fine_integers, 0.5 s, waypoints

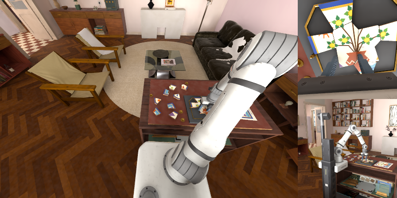R 439 -249 873, 0 1 -100, -7 -100 -1, 53. Base. Head 3 52. Camera -1 154 1530, 62 3 -78, 5 -100 0
43899,-24948,87347,-31340,1151,-7,5306,0,0,0,518,9000

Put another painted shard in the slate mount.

44006,-24546,89973,-31337,1154,-6,5306,-10,0,0,518,8994
